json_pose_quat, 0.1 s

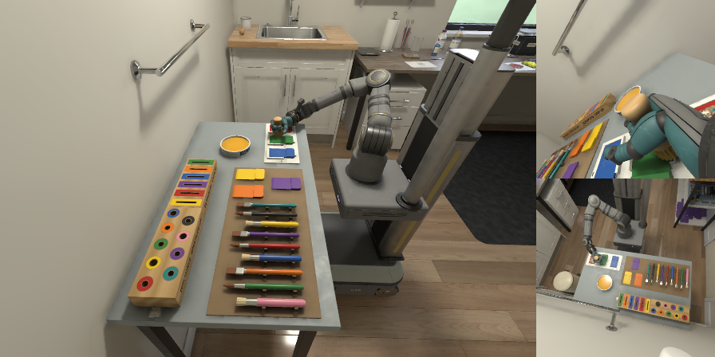R 426 -90 55, 13 99 -7, 98 -14 -14, 6, tips 13 5 105, 15 27 67, 4 21 60. Base. Camera 444 789 577, 1 -75 -66, -100 -2 1
{"arm": {"position": [0.426, -0.090, 0.055], "rotation": [0.486, -0.583, -0.441, -0.479], "gripper": 0.006, "thumb": [0.013, 0.005, 0.105], "index": [0.015, 0.027, 0.067], "middle": [0.004, 0.021, 0.060]}, "base": [0.000, 0.000, 0.000]}

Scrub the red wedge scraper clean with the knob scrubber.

{"arm": {"position": [0.427, -0.121, 0.054], "rotation": [0.487, -0.582, -0.441, -0.479], "index": [0.015, 0.027, 0.066], "middle": [0.005, 0.022, 0.060]}}
